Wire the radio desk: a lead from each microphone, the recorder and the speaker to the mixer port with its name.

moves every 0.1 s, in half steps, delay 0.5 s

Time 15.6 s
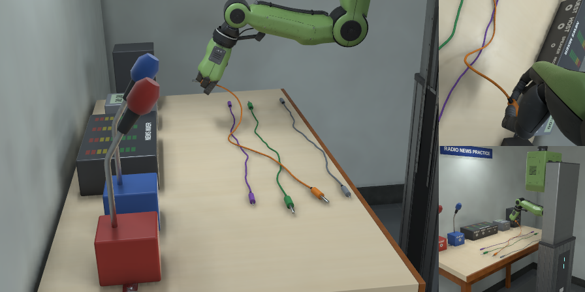C522 R484608635471570565464555424003t519533606i519558609m506545563r490544555e574568624

R499498498 B492499569
B491499574
R500500497 B491499576
B491499574
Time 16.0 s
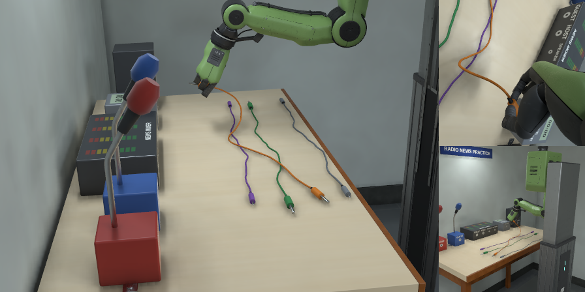C522 R481608625466571562470554422003t519533606i519558609m506545563r490544555e571568621

B491499571
B492500565
B493500556
B495500545
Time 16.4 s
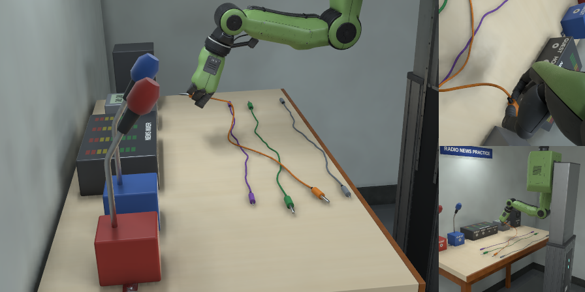C522 R477608600454571554486554417003t519533606i519558609m506545563r490544555e566568614

R501500502 B496500531
B498500517
R500500503
hold
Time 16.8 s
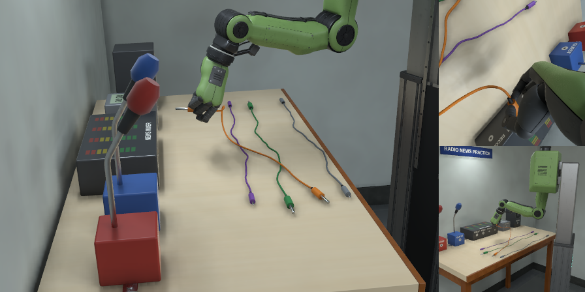C522 R478608572443571543505554416003t519533606i519558609m506545563r490544555e562568607

hold
hold
hold
hold
